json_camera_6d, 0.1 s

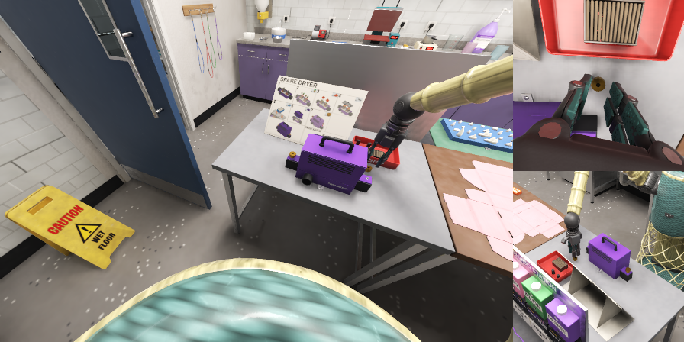R 502 -51 726, -1 70 72, 76 47 -45, 33. Base. Camera 1364, 0 -69 -73
{"arm": {"position": [0.502, -0.051, 0.726], "rotation": [0.647, -0.544, 0.534, 0.762, 0.468, -0.447], "gripper": 0.033}, "base": [0.000, 0.000, 0.000]}

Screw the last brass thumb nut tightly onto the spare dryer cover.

{"arm": {"position": [0.502, -0.048, 0.729], "rotation": [0.648, -0.548, 0.529, 0.762, 0.469, -0.447], "gripper": 0.033}, "base": [0.000, 0.000, 0.000]}
